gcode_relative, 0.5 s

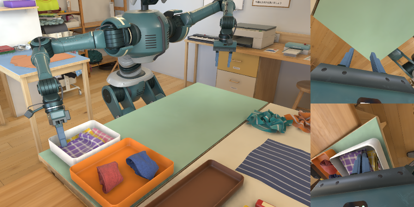R 235 -632 35, 41 -10 -91, -88 23 -42, 3. L 377 215 169, -1 0 -100, -87 -49 1, 49. Base. Camera 1028 -982 565, -62 66 -42, 73 69 -1

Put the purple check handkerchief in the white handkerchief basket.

T1 G91 G1 X0.0 Y0.1 Z-2.1 A0.0 B0.0 C0.0 S17.5
